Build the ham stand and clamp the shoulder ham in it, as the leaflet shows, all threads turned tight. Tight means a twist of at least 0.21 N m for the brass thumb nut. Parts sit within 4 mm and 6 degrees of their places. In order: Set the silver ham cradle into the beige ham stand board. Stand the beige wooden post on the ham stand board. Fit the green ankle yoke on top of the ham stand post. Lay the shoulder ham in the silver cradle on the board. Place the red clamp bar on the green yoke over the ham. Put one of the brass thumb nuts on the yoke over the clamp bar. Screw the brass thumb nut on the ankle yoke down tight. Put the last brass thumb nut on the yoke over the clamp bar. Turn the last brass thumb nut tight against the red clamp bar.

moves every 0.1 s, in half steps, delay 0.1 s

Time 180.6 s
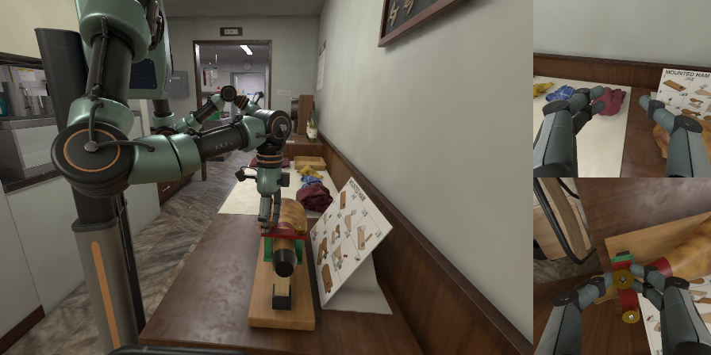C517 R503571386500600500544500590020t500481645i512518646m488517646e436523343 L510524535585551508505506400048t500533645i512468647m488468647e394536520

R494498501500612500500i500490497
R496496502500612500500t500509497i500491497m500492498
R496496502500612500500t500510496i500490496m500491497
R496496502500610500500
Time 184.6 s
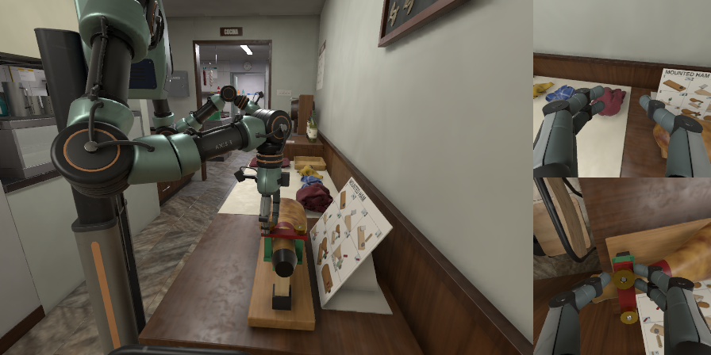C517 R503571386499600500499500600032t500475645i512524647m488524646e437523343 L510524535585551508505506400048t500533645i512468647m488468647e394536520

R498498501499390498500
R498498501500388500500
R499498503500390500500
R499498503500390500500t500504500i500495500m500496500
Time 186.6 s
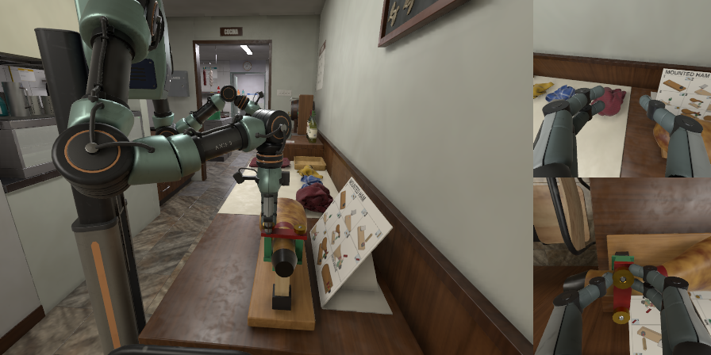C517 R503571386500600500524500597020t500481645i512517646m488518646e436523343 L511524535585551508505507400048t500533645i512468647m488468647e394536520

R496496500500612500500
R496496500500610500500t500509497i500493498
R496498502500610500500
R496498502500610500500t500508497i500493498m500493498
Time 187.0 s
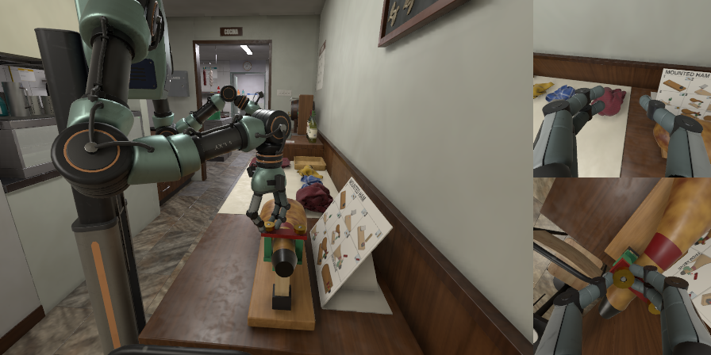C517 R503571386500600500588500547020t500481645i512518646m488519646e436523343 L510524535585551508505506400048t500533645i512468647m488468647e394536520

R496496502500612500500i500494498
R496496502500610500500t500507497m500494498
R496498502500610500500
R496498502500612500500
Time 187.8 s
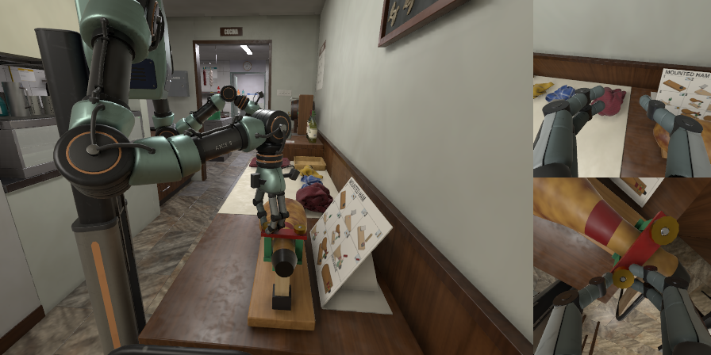C517 R503572386500600500538500407020t500481645i512517646m488518646e436524344 L511524535585551508505506400048t500533645i512468647m488468647e394536520

R498496501500612500500m500492497
R498496501500610500500t500508497i500494498m500494498
R498496501500612500500t500503499i500498499m500498499
R498496501500606500500t500499500i500501500m500501500
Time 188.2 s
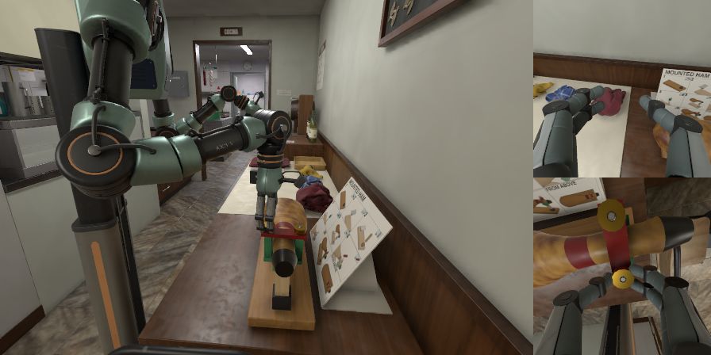C517 R503572386499600500456500410020t500481645i512518646m488518646e437524344 L510524535585551508505507400048t500533645i512468647m488468647e394536520

R498496501500564500500t500498500i500502500m500502500
R498496501500524500500t500497500i500503500m500503500
Rt500497500i500504500m500504500
Rm500503500
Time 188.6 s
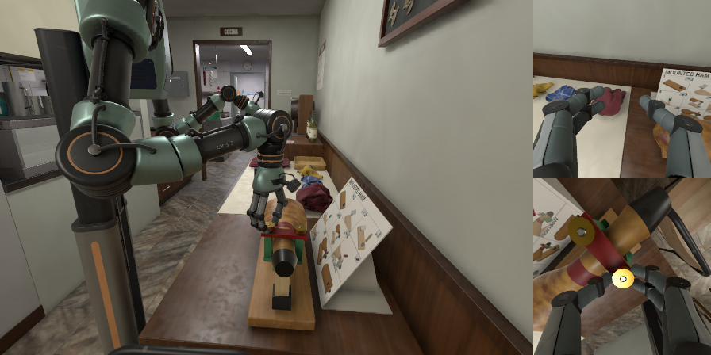C517 R503571386499600500432500426027t500478645i512521646m488522646e437524344 L510524535585551508505507400048t500533645i512468647m488468647e394536520

R496498502500492500500
R496500500500454500500t500499500i500502500
R496500500499412498500t500499500m500501500
R496498500499394498500t500498500
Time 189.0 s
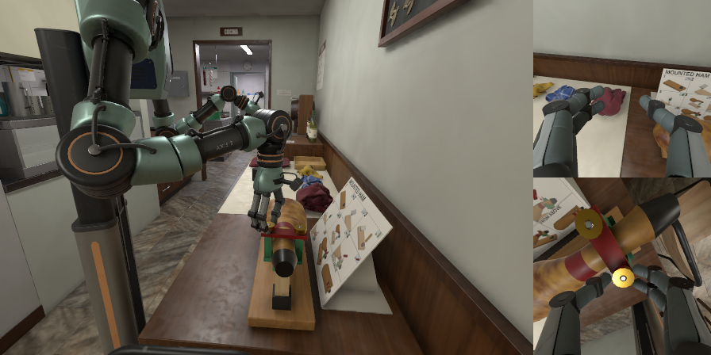C517 R503571386500600500461500408030t500476645i512523646m488523646e436524344 L510524535585551508505506400048t500533645i512468647m488468647e394536520

R496498500500390500500i500501500
R497498499500388500500
R497498499500390500500
R496498500500390500500
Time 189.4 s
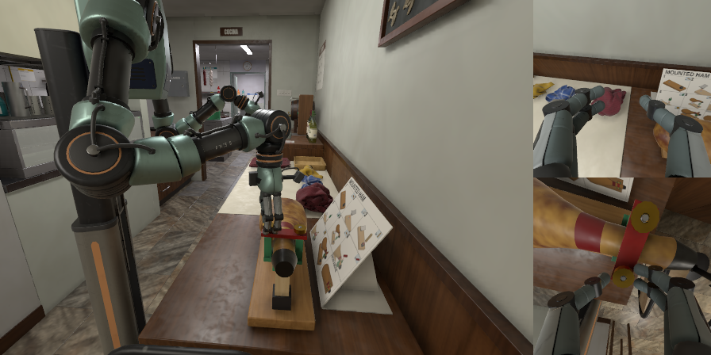C517 R503571386500600500543500410033t500474645i512524646m488524646e436524344 L510524535585551508505506400048t500533645i512468647m488468647e394536520

R496498500500390500500
R497498499502390499500
R497498499502390499500
R497498499500392500500
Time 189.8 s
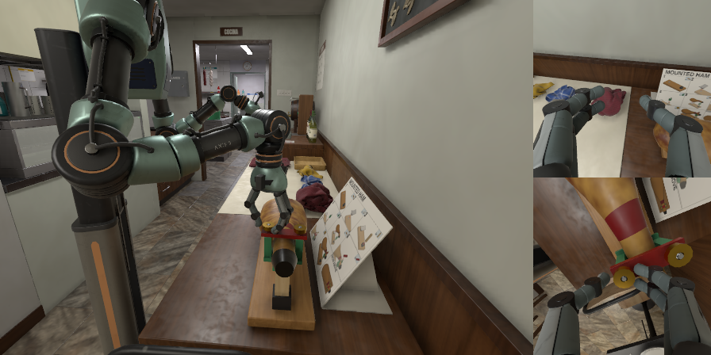C517 R502571386500600501596500470033t500474645i512524646m488524646e436523343 L510524535585551508505506400048t500533645i512468647m488468647e394536520

R499498498499390498500
R499498498500390500500
R497498499500390500500
R499498498500388500500
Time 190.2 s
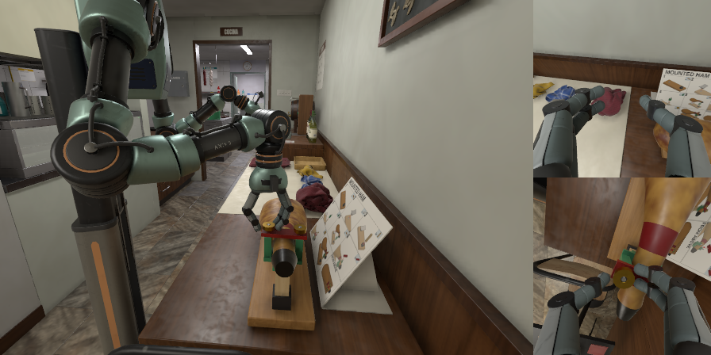C517 R502571386500600500586500551033t500474645i512524646m488524646e436523343 L510524535585551508505506400048t500533645i512468647m488468647e394536520

R499498498499388498500
R499498498499390498500
R499498498500390500500
R500498500500390500500
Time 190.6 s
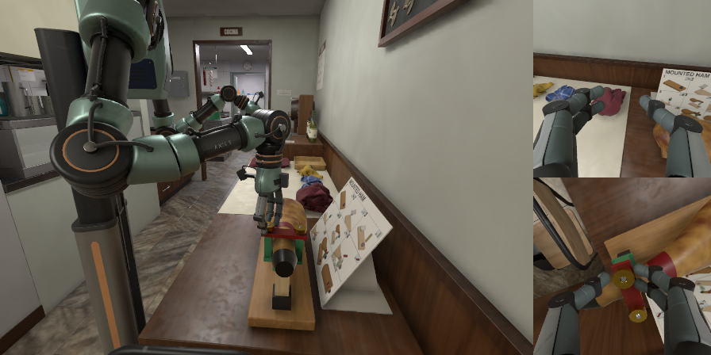C517 R503571386500600500519500598033t500474645i512524646m488524646e437523343 L510524535585551508505506400048t500533645i512468647m488468647e394536520

R500498500500390500500
R498498501500390500500
R498498501500390500500
R499498503500388500500
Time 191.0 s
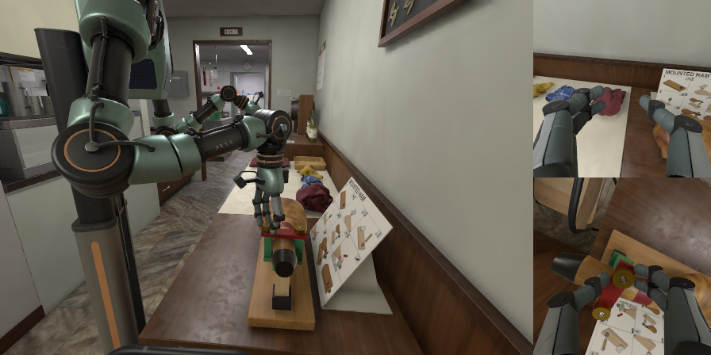C517 R503571386499600500440500580033t500474645i512524646m488524646e437523343 L510524535585551508505506400048t500533645i512468647m488468647e394536520

R499498503500390500500t500503500i500496500m500497500
R498498501499388498500t500504500i500495500m500496500
R498498501499390498500m500496500
R496498502500390500500t500504500i500496500m500496500
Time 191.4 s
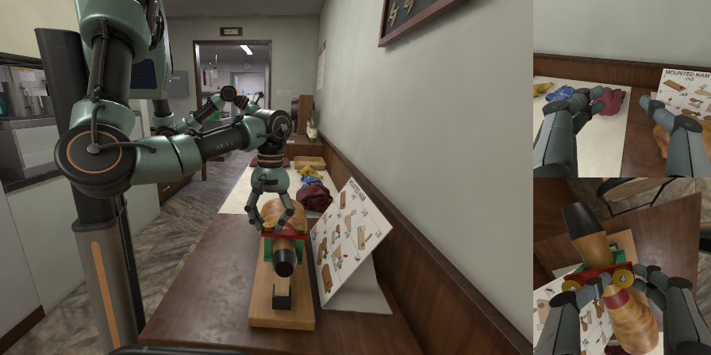C517 R503571386500600500401500510026t500478645i512521646m488521646e437523344 L510524535585551508505506400048t500533645i512468647m488468647e394536520

R496498502500404500500t500501500i500499500m500499500
R498498501500484500500t500506499i500496499m500496499
R498498501500564500500t500510497i500493498m500493498
R497498499500602500500t500512496i500491497m500491497
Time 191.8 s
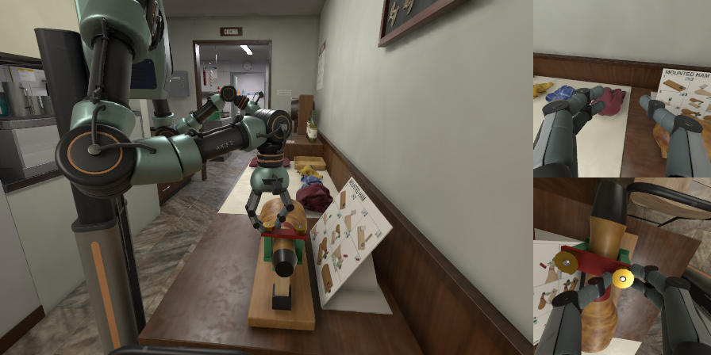C517 R503571386500600500400500494021t500480645i512518646m488519646e437524344 L510524535585551508505506400048t500533645i512468647m488468647e394536520

R497498499500612500500t500512496i500490497m500490497
R497498499500612500500
R497498499500612500500
R495498498500612500500
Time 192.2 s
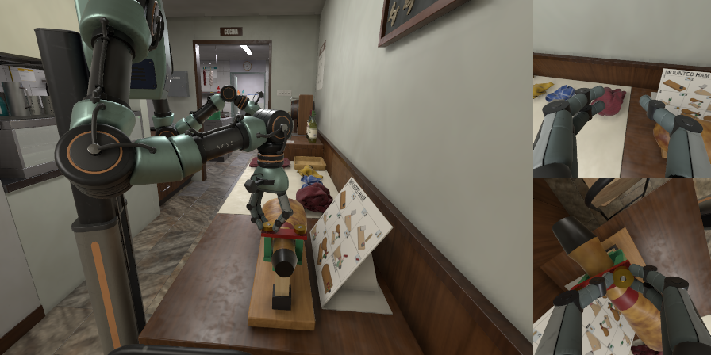C517 R503571386499600500429500570019t500481645i512517646m488518646e437523344 L510524535585551508505506400048t500533645i512468647m488468647e394536520

R495498498500610500500
R496498500500610500500
R496498500500612500500
R496498500500612500500t500510497i500492498m500492498
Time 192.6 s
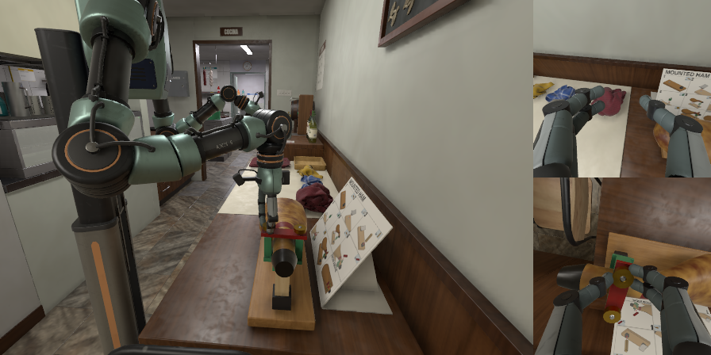C517 R503571386500600500505500600019t500481645i512517646m488518646e437523343 L510524535585551508505506400048t500533645i512468647m488468647e394536520

R496498500500608500500
R496498500500610500500
R496498502500612500500t500509497i500493498m500493498
R496498502500610500500t500507497i500494498m500494498
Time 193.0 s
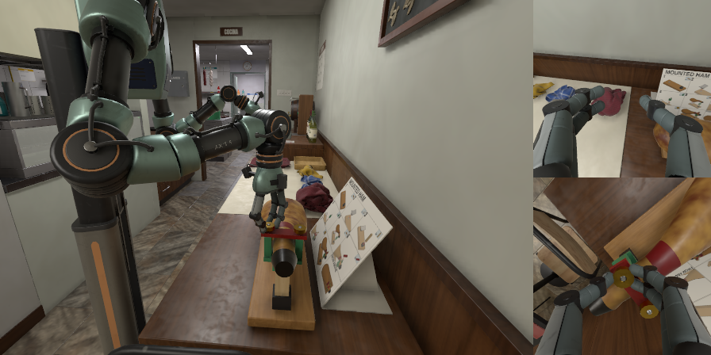C517 R503571386500600500577500563020t500481645i512518647m488518646e436523343 L510524535585551508505506400048t500533645i512468647m488468647e394536520

R496498502500608500500t500506498i500495499m500495499
R496498502500610500500t500505498i500496499m500496499
R496498502500610500500
R496498502500608500500t500504498
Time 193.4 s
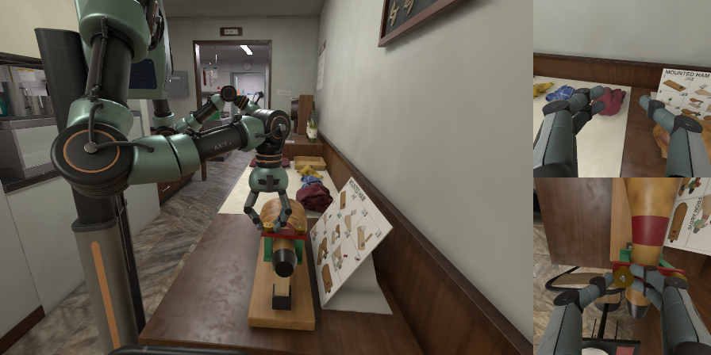C517 R503571386500600500599500485020t500481645i512518647m488519647e436523343 L510524535585551508505506400048t500533645i512468647m488468647e394536520

R496498502500610500500
R499498503500612500500
R499498503500610500500t500507498i500494498m500494498
R498498501500610500500t500509497i500492497m500492497
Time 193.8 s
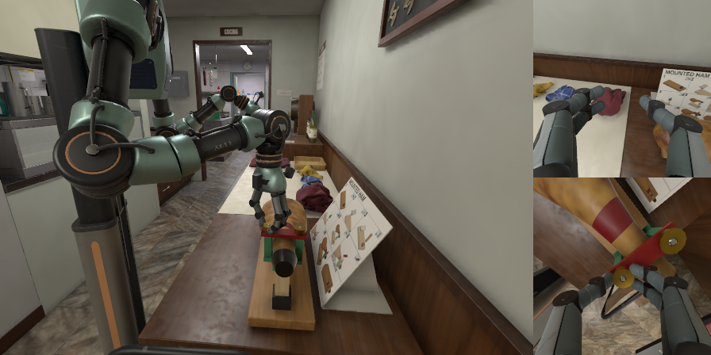C517 R503571386500600500556500417021t500480645i512518647m488519647e436524344 L510524535585551508505507400048t500533645i512468647m488468647e394536520

R498498501500610500500
R498498501500608500500t500509497
R498498501500610500500t500507497i500494498m500494498
R498496501500610500500t500502499i500498499m500498499
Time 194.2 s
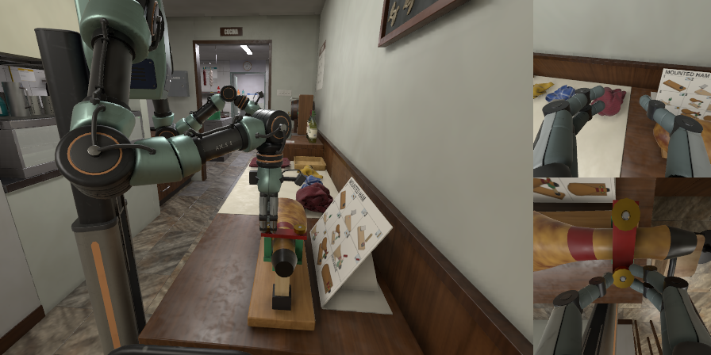C517 R503571386500600500476500403020t500481645i512517646m488518646e436524345 L510524535585551508505507400048t500533645i512468647m488468647e394536520

R498496501500604500500t500499500i500501500m500501500
R498498501500564500500t500498500i500502500m500502500
Rt500497500i500504500m500503500
Rt500496500i500504500m500504500
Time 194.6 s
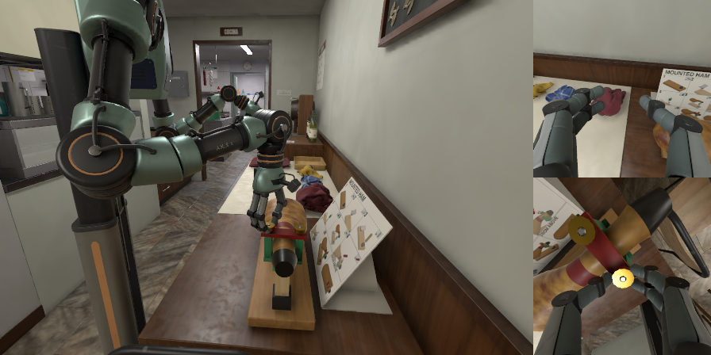C517 R503571386499600500433500426024t500478645i512520646m488520646e437524345 L510524535585551508505507400048t500533645i512468647m488468647e394536520

Rt500497500
R498498501500492500500t500499500
R497498499502454499500t500499500i500502500
R497498499502414499500i500502500m500501500
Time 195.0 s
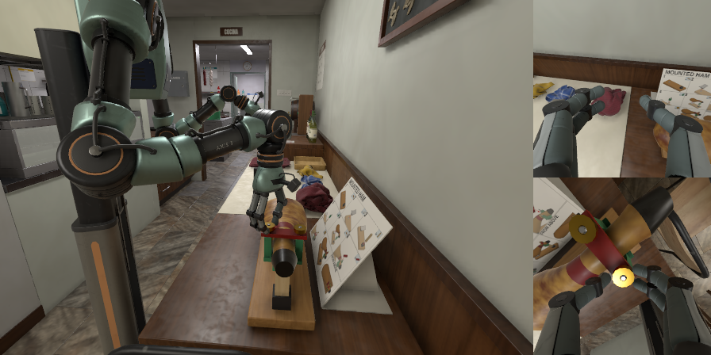C517 R503571386500600500444500417030t500476645i512523647m488523646e437524344 L510524535585551508505506400048t500533645i512468647m488468647e394536520

R496498500499392498500
R496498502499390498500
R496498502500390500500
R496498500500390500500
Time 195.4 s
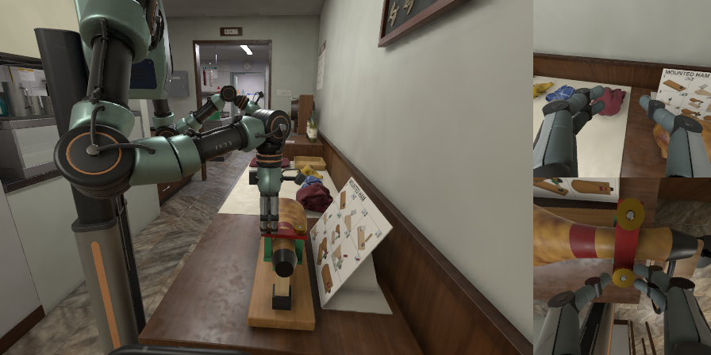C517 R503571387500600500522500403032t500475645i512524647m488524646e436524344 L510524535585551508505506400048t500533645i512468647m488468647e394536520

R496498500500390500500
R497498499500390500500
R497498499500390500500
R497498497500390500500
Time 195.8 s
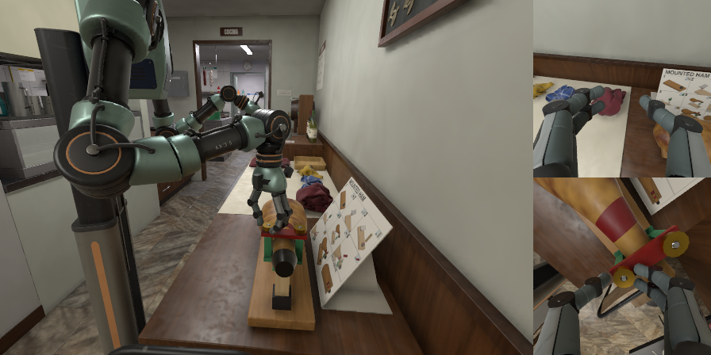C517 R503571386499600500587500451032t500475645i512524647m488524646e436524344 L510524535585551508505506400048t500533645i512468647m488468647e394536520

R497498497500390500500
R497498499502388499500
R497498499502388499500
R499498498499390498500
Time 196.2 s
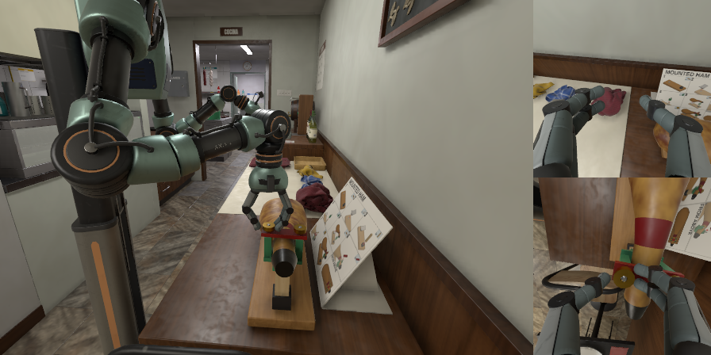C517 R502571386500600501595500532032t500475645i512524647m488524646e436523343 L510524535585551508505506400048t500533645i512468647m488468647e394536520

R499498498499390498500
R499498498500390500500
R499498498500390500500
R500498500500388500500
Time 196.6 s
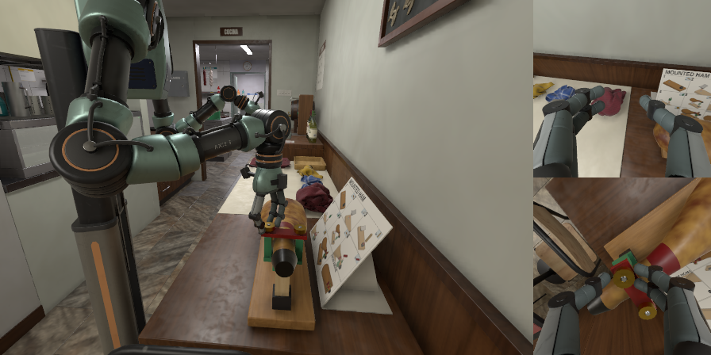C517 R503571386500600500540500592032t500475645i512524647m488524646e437522342 L510524535585551508505506400048t500533645i512468647m488468647e394536520

R500498500500388500500
R500498500500390500500
R498498501499392498500
R498498501499388498500
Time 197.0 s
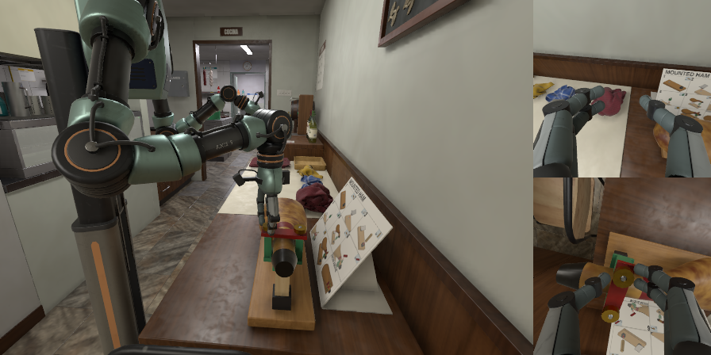C517 R503571386500600500458500591032t500475645i512524647m488524646e437523343 L510524535585551508505506400048t500533645i512468647m488468647e394536520

R498498501500390500500
R499498503500388500500t500503500i500496500m500496500
R499500503500390500500t500504500i500495500
R498498501500390500500i500495500m500496500
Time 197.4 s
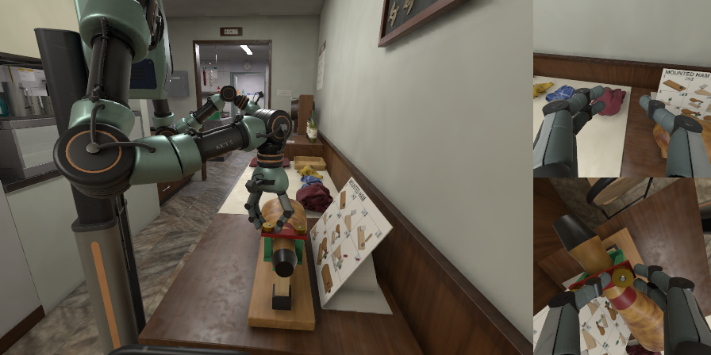C517 R503571386500600500405500530028t500477645i512522647m488522646e437523344 L510524535585551508505506400048t500533645i512468647m488468647e394536520

R498498501500390500500t500504500i500495500m500496500
R498498501500402500500t500504500i500495500m500496500
R498498501500482500500t500504500i500495500m500499500
R497498499500564500500t500505499i500496499m500496499
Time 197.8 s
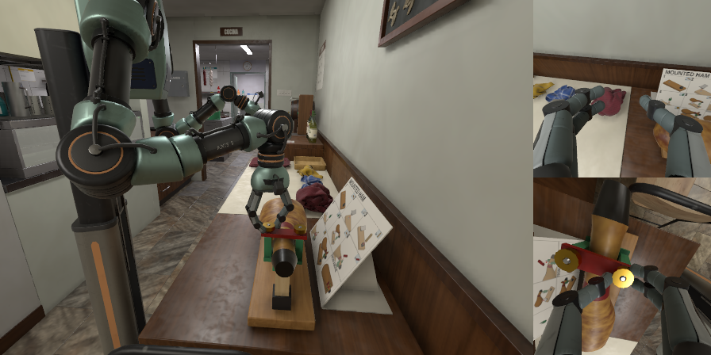C517 R503571386499600500403499476022t500480646i512518647m488520647e437524344 L510524535585551508505506400048t500533645i512468647m488468647e394536520

R497498499500602500500t500516493i500488495m500487495
R497500499499608498500t500522490i500484493m500482493
R497498499499610498500t500521490
R496496500500610500500t500521491i500484494m500482494
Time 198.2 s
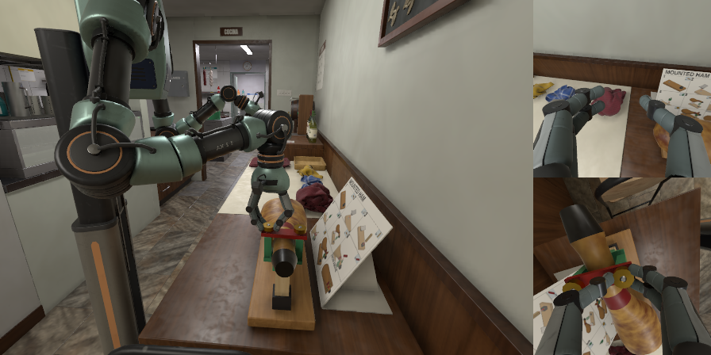C517 R503571386500600500415500552018t500481645i512516646m488518646e437523344 L510524535585551508505506400048t500533645i512468647m488468647e394536520

R496498500500610500500t500522490i500483493
R496498500500612500500
R496496500500610500500t500523490m500482493
R496496500500610500500t500523489i500482493m500481493
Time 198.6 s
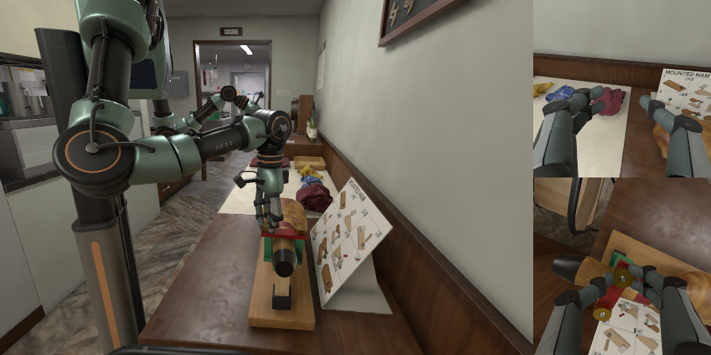C517 R503571386500600500482500598018t500482645i512516646m488518646e437523343 L510524535585551508505507400048t500533645i512468647m488468647e394536520

R496498500500610500500m500481492
R496496500500608500500t500524488i500481492m500480492
R496496500500610500500t500525488
R496498502500612500500t500526487i500479491m500478491
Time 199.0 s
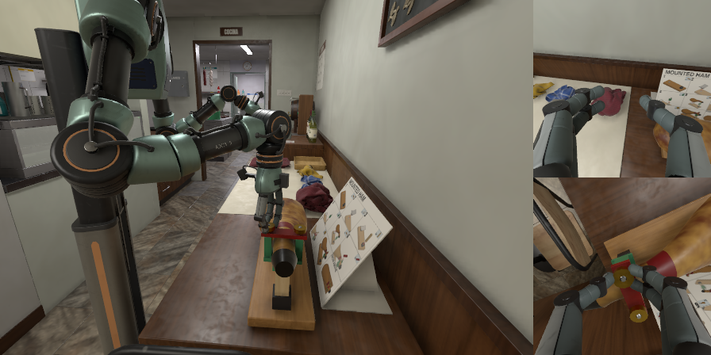C517 R503571386500600500560500580018t500482645i512516646m488518646e436523343 L510524535585551508505506400048t500533645i512468647m488468647e394536520

R496496502500608500500t500528486i500478490m500477490
R496496502500608500500t500528485
R496496502500612500500t500529485i500477490m500476490
R496496502500612500500
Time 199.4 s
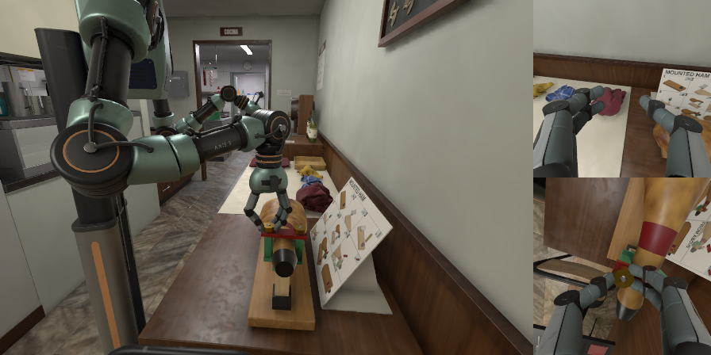C517 R503571386500600500599500510018t500482645i512516646m488518646e436523343 L510524535585551508505507400048t500533645i512468647m488468647e394536520

R496496502500610500500
R496496502501610502500
R498496501501610502500
R498496501500608500500
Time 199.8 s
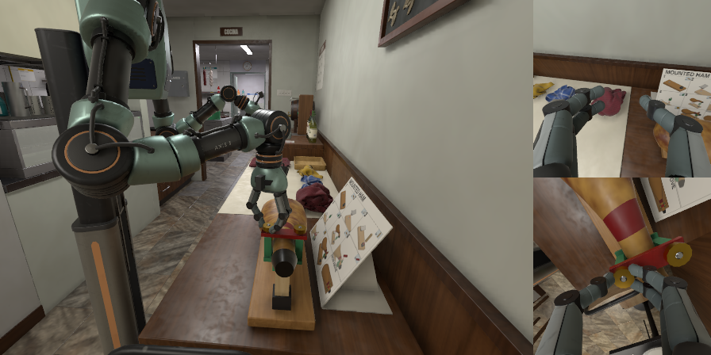C517 R503572386500600500576501434017t500482645i512516646m488518646e436523344 L511524535585551508505506400048t500533645i512468647m488468647e394536520

R498496501500612500500
R496496500500600500500
R496496500500564500500t500528485m500474488
hold
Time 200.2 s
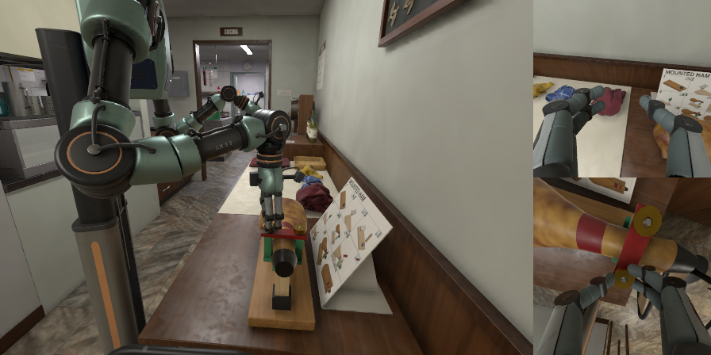C517 R503571387500600500518500402016t500483644i512513646m488520647e436524344 L511524535585552508505506400048t500533645i512468647m488468647e394536520

R493496499500506500500i500483492m500472487
hold
hold
hold
hold
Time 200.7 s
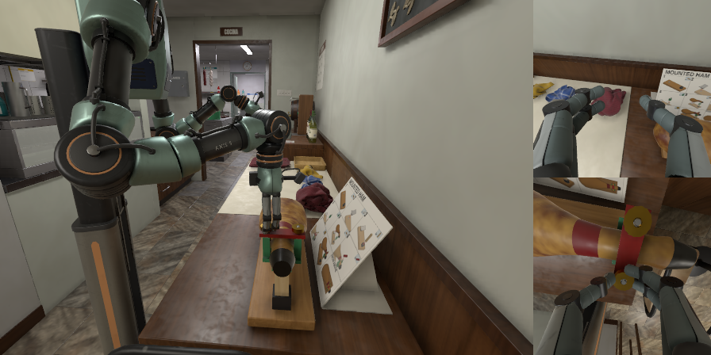C517 R503572386500600500514500401015t500483644i512511645m488520647e436524344 L511524535585552508505507400048t500533645i512468647m488468647e394536520

Rt500515494i500492497m500485495
Rt500499500i500500501m500499500
Rt500498500i500502500m500501500
Rt500498500i500502500m500502500
Rt500497500i500503499m500503500
Rt500495500i500509500m500504500
Rt500495500i500511500m500503499
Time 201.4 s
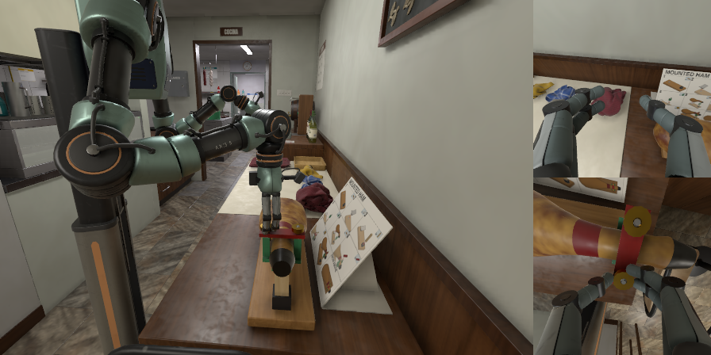C517 R503571387500600500515500401023t500479645i512515646m488523647e436524344 L510524535585551508505506400048t500533645i512468647m488468647e394536520

Rt500497500i500512500m500501499
Ri500506500
Rt500500501i500501501m500499500
Rt500504501i500497501m500495500
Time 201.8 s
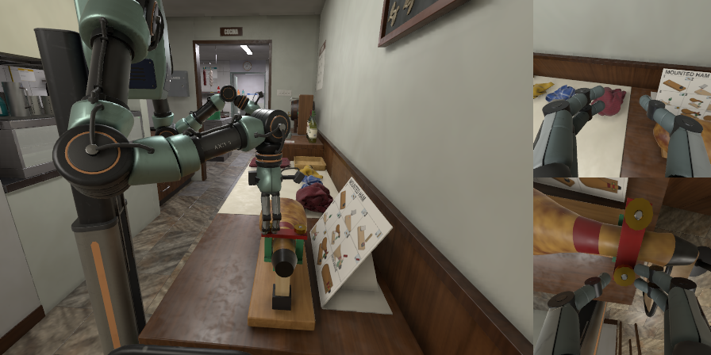C517 R503571386500600500515500401033t500475645i512526646m488525647e436524344 L510524535585551508505506400048t500533645i512468647m488468647e394536520

hold
Rt500505500i500495500m500495500
Rt500506500i500495500m500495500
Rt500506500i500495500m500499500
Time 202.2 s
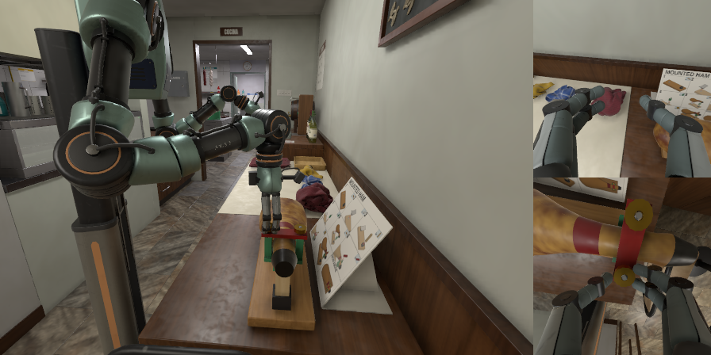C517 R503571386500600500515500401025t500479646i512522647m488521647e436524344 L510524535585551508505506400048t500533645i512468647m488468647e394536520

Rt500501500i500499500m500499500
Rt500512495i500491497m500490497
Rt500523488i500482492m500481492
Rt500530483i500475489m500474489
Rm500476489
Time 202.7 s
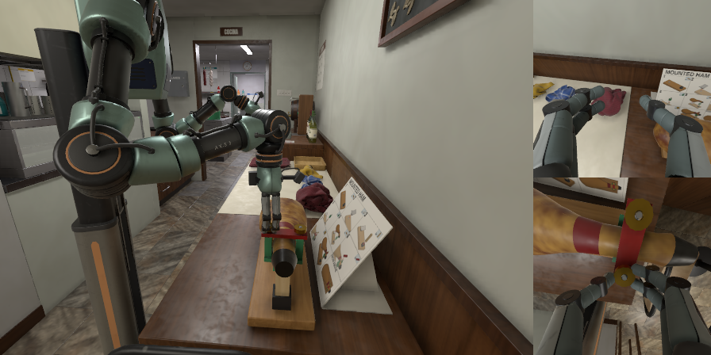C517 R503571387500600500515500401019t500483645i512520646m488518646e436524344 L510524535585551508505506400048t500533645i512468647m488468647e394536520

R500498500500514500500t500529484i500475490m500476490
R500498500500536500500
R500496500500540500500
R499498498500524500500
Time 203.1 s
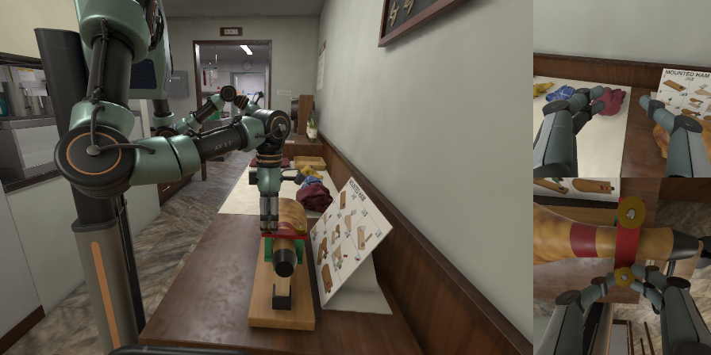C517 R503571387500600500497500400018t500483645i512520646m488518646e436524345 L510524535585551508505506400048t500533645i512468647m488468647e394536520

R499498498
hold
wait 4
R497498499500516500500
R497498499500530500500
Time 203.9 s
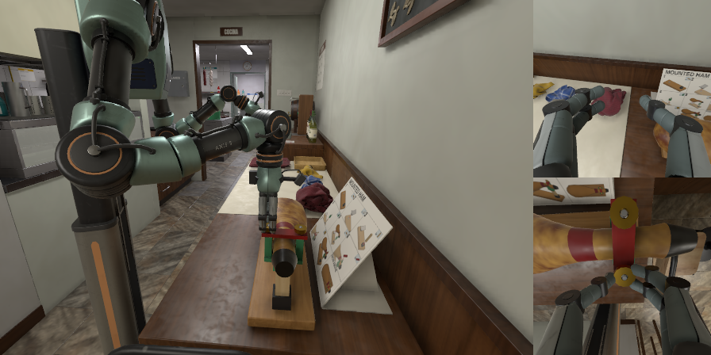C517 R503571387500600500492500400018t500483645i512519646m488518646e436524345 L510524535585551508505506400048t500533645i512468647m488468647e394536520

R497498499500522500500t500527486i500479491m500478491
Rm500477490
Rt500529484i500479491m500476489
hold
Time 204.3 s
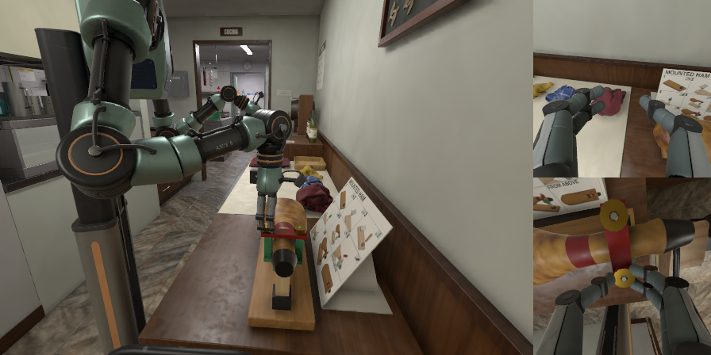C517 R503571387500600500480500402017t500483645i512518646m488518646e436524345 L510524535585551508505506400048t500533645i512468647m488468647e394536520

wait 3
R497496499500518500500
R497496499500530500500
R497498499500522500500
hold
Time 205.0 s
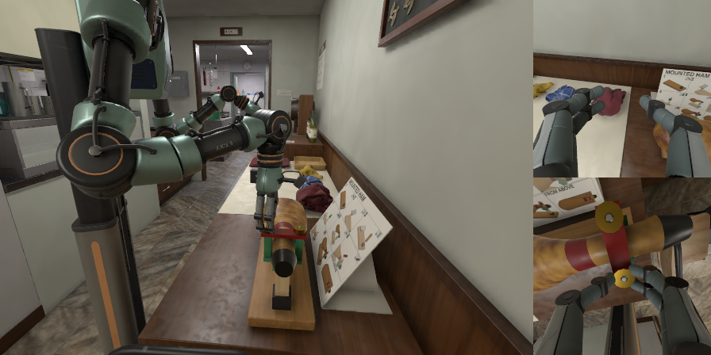C517 R503571387500600500468500405017t500483645i512517646m488519646e436524345 L511524535585552508505506400048t500533645i512468647m488468647e394536520

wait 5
Rt500515493i500490496m500486495
Rt500499500i500499500m500499500
Rt500499500i500501500m500501500
Rt500498500i500503500m500503500
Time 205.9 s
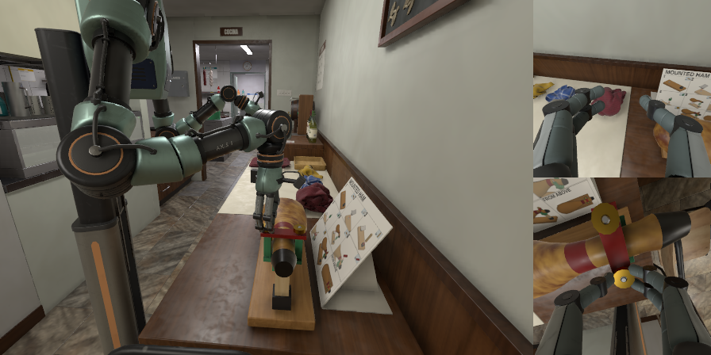C517 R503571386500600500467500406021t500481645i512517646m488520647e437524345 L510524535585551508505507400048t500533645i512468647m488468647e394536520

Rt500498500i500504500m500504500
Rt500495500i500506500m500506500
Rt500494500i500506500m500504500
Ri500505500m500502500
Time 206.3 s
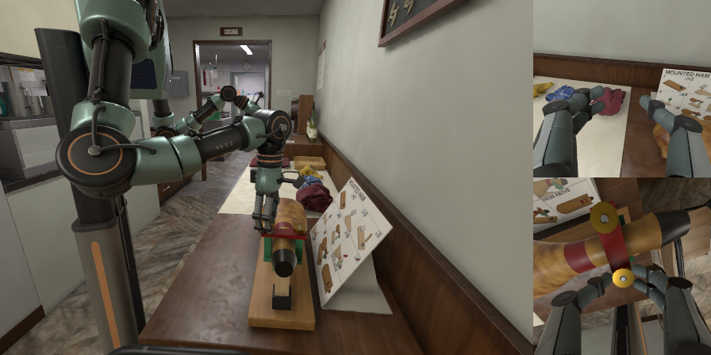C517 R503571386499600500466500406031t500476645i512523646m488525647e436524345 L510524535585551508505506400048t500533645i512468647m488468647e394536520

Rt500498500i500502500
hold
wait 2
R498466501501500497500t500491500i500509500m500509500
R500434500501500493500t500483500i500517500m500517500
